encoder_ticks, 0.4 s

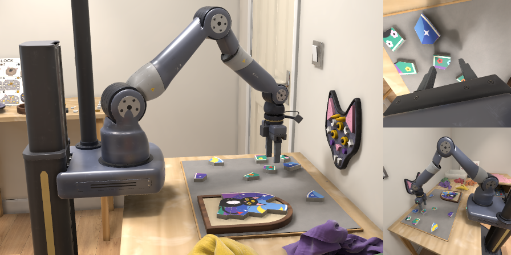R joints -17 57 73 0 50 10, 564 153 72, 0 -1 -100, 12 -99 1, 57. Torso joints 537. Base. Camera 89 -1400 611, 12 96 -26, 99 -13 -1
1855,2697,2879,2043,2619,2164,57,537,0,0,2048

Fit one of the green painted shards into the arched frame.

1780,2839,2583,2045,2772,2154,57,537,0,0,2048
